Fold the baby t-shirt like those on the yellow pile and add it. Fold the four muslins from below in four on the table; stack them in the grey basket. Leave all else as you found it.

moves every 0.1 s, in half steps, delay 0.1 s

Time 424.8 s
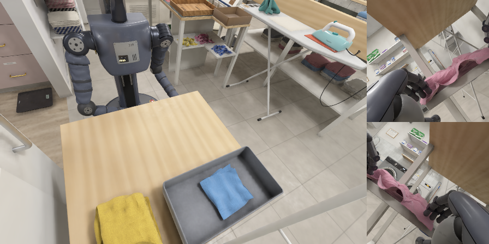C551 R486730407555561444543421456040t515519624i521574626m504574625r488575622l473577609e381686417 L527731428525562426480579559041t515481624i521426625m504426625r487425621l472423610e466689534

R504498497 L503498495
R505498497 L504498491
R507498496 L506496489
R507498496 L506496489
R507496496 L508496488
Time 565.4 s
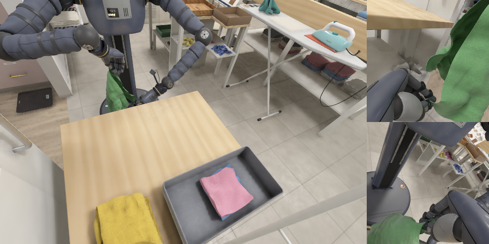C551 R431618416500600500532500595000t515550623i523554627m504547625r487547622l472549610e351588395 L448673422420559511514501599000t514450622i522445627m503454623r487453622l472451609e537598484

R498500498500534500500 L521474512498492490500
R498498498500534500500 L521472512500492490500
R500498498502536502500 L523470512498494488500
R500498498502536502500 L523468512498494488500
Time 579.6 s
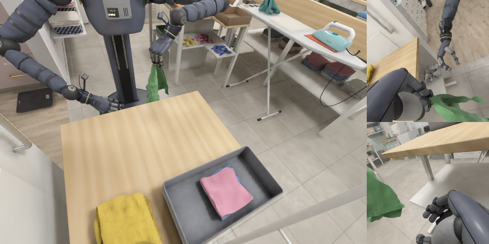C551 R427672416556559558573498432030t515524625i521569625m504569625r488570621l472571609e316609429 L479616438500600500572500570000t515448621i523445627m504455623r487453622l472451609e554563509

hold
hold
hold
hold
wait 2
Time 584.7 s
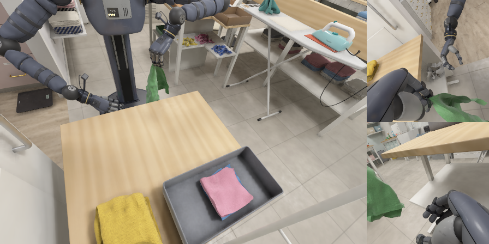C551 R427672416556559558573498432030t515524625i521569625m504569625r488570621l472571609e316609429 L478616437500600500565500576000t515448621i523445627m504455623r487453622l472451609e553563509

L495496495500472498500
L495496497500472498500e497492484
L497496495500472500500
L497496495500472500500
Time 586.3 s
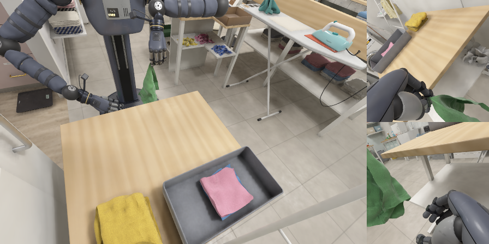C551 R427672416556559558573498432030t515524625i521569625m504569625r488570621l472571609e316609430 L475613433500600500487500599000t515446620i523445627m504457623r487453622l472451609e547562488

L497498496502472498500
L496496493500472500500
L495496495500472500500e478492464
L495496497500478500500
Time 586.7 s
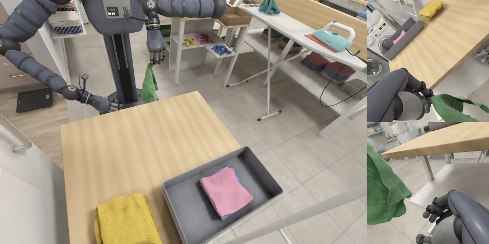C551 R427672416556558558573498432030t515524625i521569625m504569625r488570621l472571609e317609430 L474612431500600500467500594000t515445620i523444627m504458622r487453622l472451609e543561479

L498496498500486498500
L500498500500492500500
Lm500502499
L500500500500500500500
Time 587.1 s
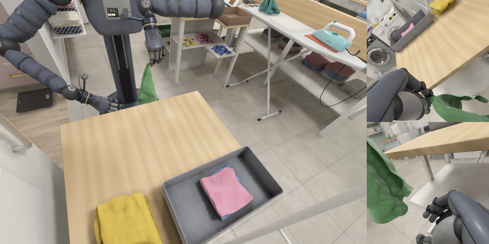C551 R427672416556559558573498432030t515524625i521569625m504569625r488570621l472571609e316609429 L473611431500600500455500590000t515445620i523445627m505460620r487453622l472451609e540560475

L500500500
hold
hold
hold
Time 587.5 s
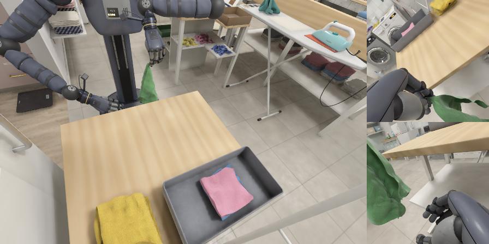C551 R427672416556559558573498432030t515524625i521569625m504569625r488570621l472571609e316609429 L473611431500600500455500589000t515446620i523445627m505461619r487453622l472451609e540560475

hold
hold
hold
hold
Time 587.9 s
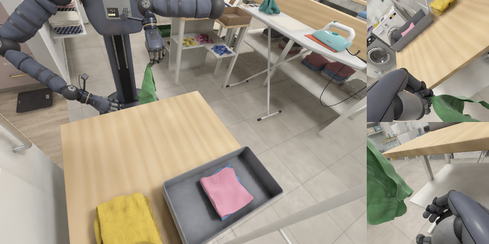C551 R427672416556559558573498432030t515524625i521569625m504569625r488570621l472571609e316609429 L474611431500600500455500590000t515446620i523445627m505461619r487453622l472451609e540560475

hold
L500500500
hold
hold
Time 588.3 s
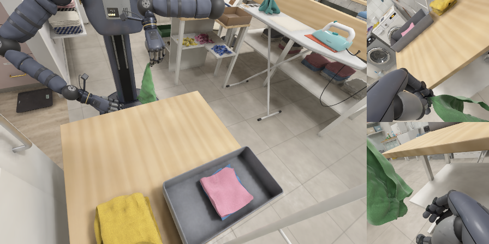C551 R427672416556559558573498432030t515524625i521569625m504569625r488570621l472571609e316609430 L474611431500600500455500590000t515446620i523445627m505461619r487453622l472451609e540560475

hold
hold
hold
hold
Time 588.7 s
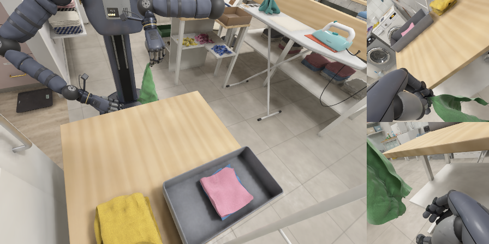C551 R427672416556559558573498432030t515524625i521569625m504569625r488570621l472571609e316609429 L474611431500600500455500590000t515446620i523445627m505461619r487453622l472451609e540560475

hold
hold
hold
hold
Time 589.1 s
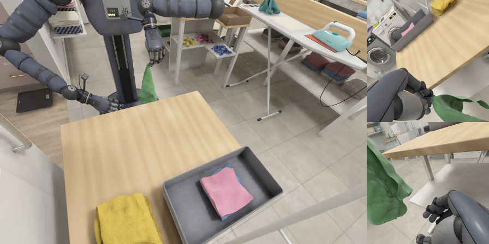C551 R427672416556559558573498432030t515524625i521569625m504569625r488570621l472571609e316609429 L473611431500600500455500590000t515446620i523445627m505461619r487453622l472451609e540560475

hold
hold
hold
hold
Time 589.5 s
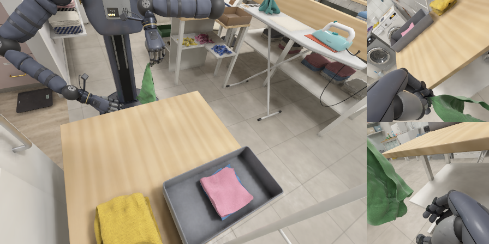C551 R427672416556559558573498432030t515524625i521569625m504569625r488570621l472571609e316609429 L473611431500600500455500590000t515446620i523445627m505461619r487453622l472451609e540560475

hold
hold
hold
hold
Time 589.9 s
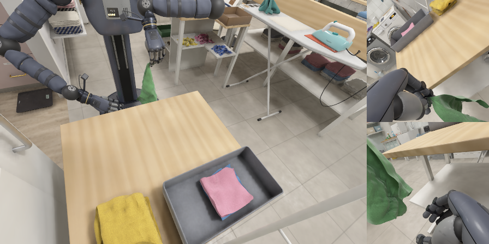C551 R427672416556559558573498432030t515524625i521569625m504569625r488570621l472571609e316609429 L473611431500600500455500590000t515446620i523445627m505461619r487453622l472451609e540560475

hold
hold
hold
hold
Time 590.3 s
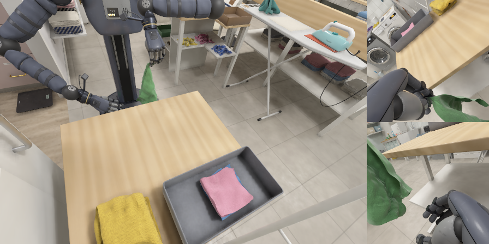C551 R427672416556559558573498432030t515524625i521569625m504569625r488570621l472571609e316609429 L473611431500600500455500590000t515446620i523445627m505461619r487453622l472451609e540560475

hold
hold
hold
hold
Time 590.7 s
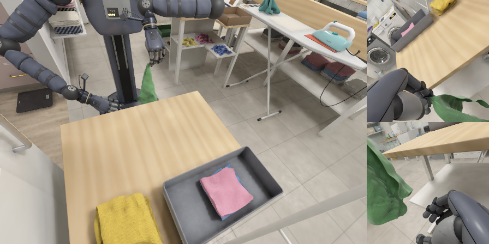C551 R427672416556559558573498432030t515524625i521569625m504569625r488570621l472571609e316609429 L473611431500600500455500590000t515446620i523445627m505461619r487453622l472451609e540560475

hold
hold
hold
hold
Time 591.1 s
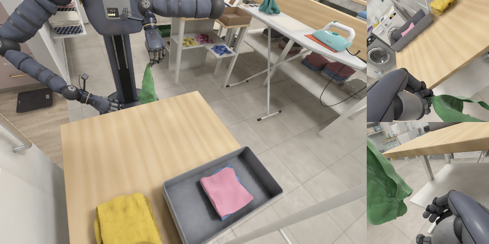C551 R427672416556559558573498432030t515524625i521569625m504569625r488570621l472571609e316609429 L473611431500600500455500590000t515446620i523445627m505461619r487453622l472451609e540560475

hold
hold
hold
hold
hold
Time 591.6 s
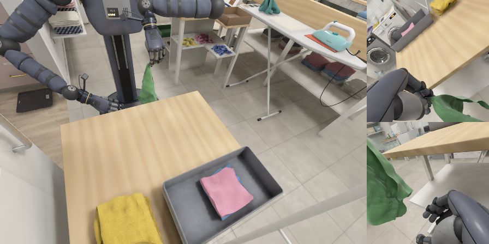C551 R427672416556559558573498432030t515524625i521569625m504569625r488570621l472571609e316609429 L473611431500600500455500590000t515446620i523445627m505461619r487453622l472451609e540560475

hold
hold
hold
hold
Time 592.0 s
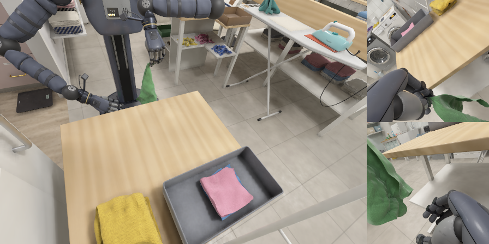C551 R427672416556559558573498432030t515524625i521569625m504569625r488570621l472571609e316609429 L473611431500600500455500590000t515446620i523445627m505461619r487453622l472451609e540560475

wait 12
R505490503500506500500t500499500i500501500m500501500r500501500l500502500
R507480507502514498500
R512472510502522498500
R517470513502528498500
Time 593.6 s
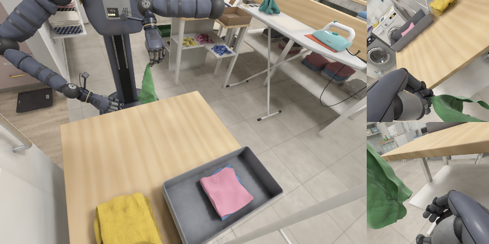C551 R428669417559558556570498428032t515523625i521570625m504570625r488571621l472573609e315608430 L474611431500600500455500590000t515446620i523445627m505461619r487453622l472451609e540560475

R521470514503530495500
R521474514503532495500
R522482516504532497500
R522488516504532497500
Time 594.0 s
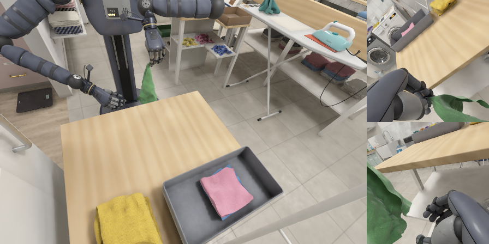C551 R433663419572555543552498415032t515523625i521570625m504570625r488571621l472573609e315602425 L473611431500600500455500590000t515446620i523445627m505461619r487453622l472451609e540560475

R524492518504530497500
R526494517504530497500
R526498517504530497500
R528502517502532498500
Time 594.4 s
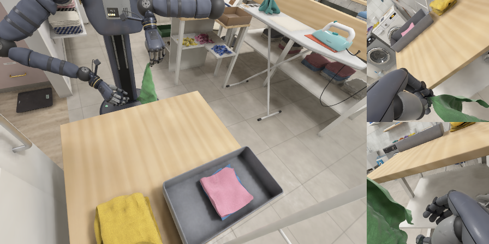C551 R438661422581553526531499405032t515523625i521570625m504570625r488571621l472573609e319607424 L473611431500600500455500590000t515446620i523445627m505461619r487453622l472451609e540560475

R533510512501532496500
R538520506501530496500
R542526504500522498500
R541526502500514500500
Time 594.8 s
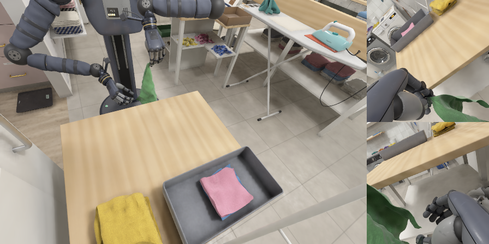C551 R444663424586550510511500401032t515523625i521570625m504570625r488571621l472573609e327619429 L473611431500600500455500590000t515446620i523445627m505461619r487453622l472451609e540560475

R535520501
R525514501500502500500
R512506500
hold
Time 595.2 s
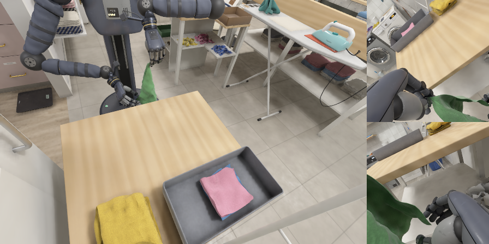C551 R453668424587550502502500400032t515523625i521570625m504570625r488571621l472573609e335626432 L474611431500600500455500590000t515446620i523445627m505461619r487453622l472451609e540560475

hold
hold
Rt500506500i500495500m500495500r500496500l500495500
hold
Rt500506500i500495500m500495500r500496500l500495500
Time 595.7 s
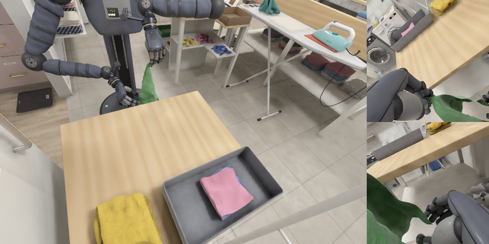C551 R453668424587550502502500400027t515526625i521568626m504568625r488569621l472571609e335627432 L473611431500600500455500590000t515446620i523445627m505461619r487453622l472451609e540560475

Rt500505500i500494500m500495500r500496500l501495500
Rt500504500i500495500m500495500r500496500l501495500
Rt500505500i500494500m500495500r500496500l500495500
Rt500505500i500494500m500495500r500496500l500495500
